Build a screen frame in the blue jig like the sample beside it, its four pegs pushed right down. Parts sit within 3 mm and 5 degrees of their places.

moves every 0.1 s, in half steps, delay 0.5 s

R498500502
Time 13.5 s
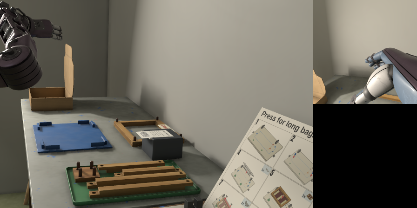C513 R404523588483549586590471534081t513490603i518589604m503590605r489590602l476588586e417536487

hold
Ri501500500r500491501l500498501
Rm501500500r500464495l502480506
Ri502500500m502500500r502446473l505455497
Rr502457456l506449473
Rl503468461
Rl502490471
Rl501500488
Rt500501500i500499500m500499500r500501496l501500495
R505506495497498494500t500512501i500485501m500488500
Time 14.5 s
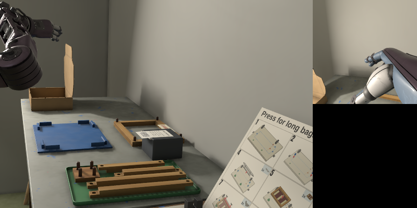C513 R404523588483548586590471534081t513490603i519589604m504590605r490553596l478565591e417536487

R520518487492494487500t500512501
R538532475487488480500t500514501i500487500m500488500r500500499l500500499
R549542467482486475500t500513500i500489500m500488500
R557548462479484469500t500513500i500488500m500488500
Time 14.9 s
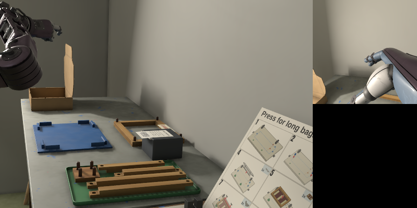C513 R404523588483548586590471534081t513489603i520589604m505590605r491533559l482533553e417536487

R557548462479482469500t500513500i500489500m500488500
R555548464481482469500t500504500i500495500m500495500
R557548464480484467500t500503500i500497500m500495500
R557548462478484467500t500500499m500499500
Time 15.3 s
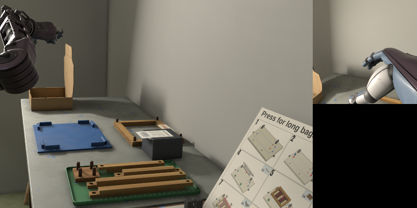C513 R408526586484554583586466539061t513502605i520574605m505578605r491534556l482533551e415539482

R557548462479484469500t501511498i500494499m500494499r500500498l500500499
R555548463479482469500t500501500i500499500m500499500r500500499l500500499
R555550464478482467500t501512498i499494499m500493498r500500499
R555550464478482467500t499497501i500503500m500500501r500500501l500500501
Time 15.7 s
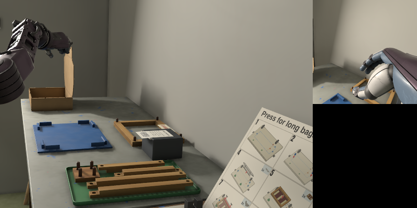C513 R420536577487568573572456554034t513516605i520561605m505564605r491534556l482533550e411543470

R555550463478484467500m500501500
R555548463478484467500
R555548463478482467500m500501500
R555550464478482467500
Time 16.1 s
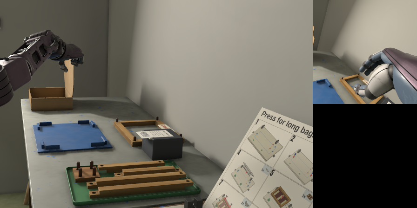C513 R432547569495579561554451568025t513521604i520558605m505560605r491534555l482533550e407545464

R555550463478482467500
R555550463478484467500
R555550463479484469500
R555552463478484467500e503510506
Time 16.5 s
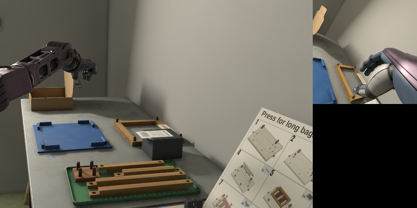C513 R444557561508587549535451580028t513519605i520560605m505560605r491534556l482533550e406548463

R555550463478482467500e503512508
R555550463478482467500
R555550463478482467500
R554552461478484467500
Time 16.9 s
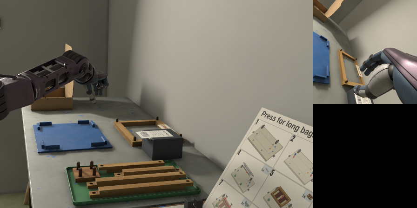C513 R455567553522590538514458590029t512519605i520560605m505560605r491534556l482533550e406553463

R555550463481484469500
R555550463479484469500
R555550463478484467500
R543550468481486473500
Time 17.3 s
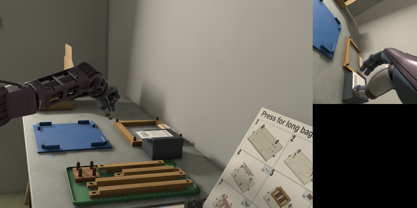C513 R467578544537588529495471595029t512518605i520560605m505560605r491534556l482533550e407556465

R529548477488490480500
R516534487494494489500
R505516495497498494500
hold
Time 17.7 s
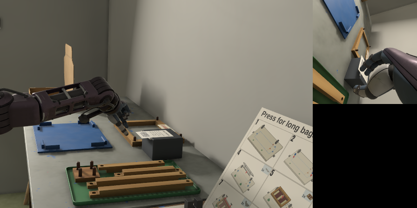C513 R479588536553582522479487597029t512518605i520561605m505560605r491534556l482533550e408560469

hold
hold
R498498502
hold
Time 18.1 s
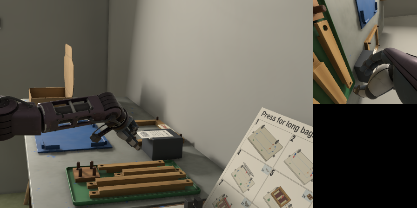C513 R487598531562576520470499596029t512518605i520560605m505560605r491534556l482533550e409564472

R497496505
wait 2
R500500500
R510512498
R522530496
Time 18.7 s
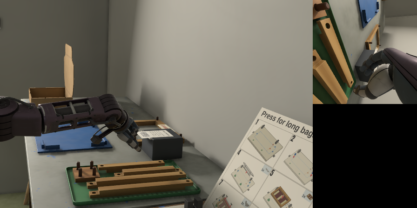C513 R487598531563575520470500596029t512518605i520561605m505560605r491534556l482533550e409564472

R534546494
R537554494
R532556497
R520552501498500500500
